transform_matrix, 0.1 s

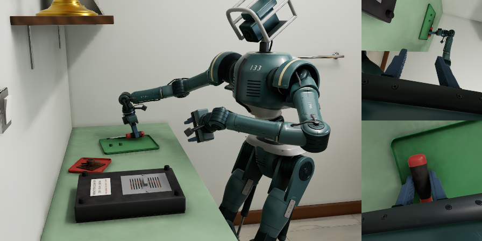R 316 -675 34, -24 5 -97, 19 98 1, 29. L 412 42 242, -1 -91 -42, -1 -42 91, 56. Base. Camera 1178 1298 659, -49 -84 -25, -86 50 -1
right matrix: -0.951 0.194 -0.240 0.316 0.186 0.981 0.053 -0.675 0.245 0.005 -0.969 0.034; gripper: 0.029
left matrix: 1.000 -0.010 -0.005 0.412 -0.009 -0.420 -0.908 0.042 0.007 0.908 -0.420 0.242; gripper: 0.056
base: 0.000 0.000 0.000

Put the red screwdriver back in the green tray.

right matrix: -0.952 0.194 -0.239 0.316 0.186 0.981 0.053 -0.675 0.244 0.006 -0.970 0.033; gripper: 0.000
left matrix: 1.000 -0.010 -0.004 0.412 -0.008 -0.419 -0.908 0.042 0.007 0.908 -0.419 0.242
